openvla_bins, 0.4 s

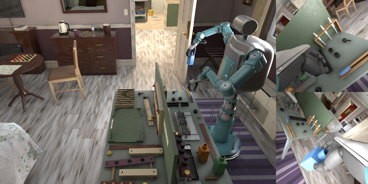R 575 -398 2052, 2 84 54, -90 25 -36, 47, tips 15 15 125, 21 78 125, 4 78 125. L 498 -21 1731, 1 84 54, 100 0 -1, 14, tips 15 -32 124, 21 -61 125, 4 -62 125. Base. Camera 1050, -2 -84 -54

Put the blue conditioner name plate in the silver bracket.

128 128 128 128 128 128 87 128 128 128 128 128 128 128 128 128 139 135 158 127 129 126 39 128 128 128 128 128 128 128 128 128 128 128 128
